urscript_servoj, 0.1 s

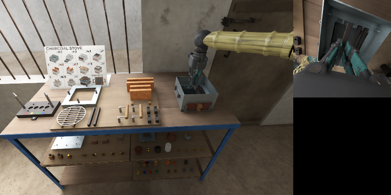R joints 122 52 54 92 -71 -80 37, 790 -391 170, 0 0 -100, -9 -100 0, 12. Torso joints 579. Base. Head -9 39. Camera 134 -14 618, 76 -12 -64, -15 -99 0
servoj([2.1363, 0.9098, 0.9385, 1.6109, -1.2386, -1.4035, 0.6521])
rq_move(228)
set_torso([0.579])
set_base([0.000, 0.000, 0.0000])
set_head([-0.1512, 0.6887])

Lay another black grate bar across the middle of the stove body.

servoj([2.1015, 0.9284, 0.9219, 1.6023, -1.2713, -1.3668, 0.6294])
rq_move(255)
set_base([0.000, 0.000, -0.0001])
set_head([-0.1484, 0.6892])
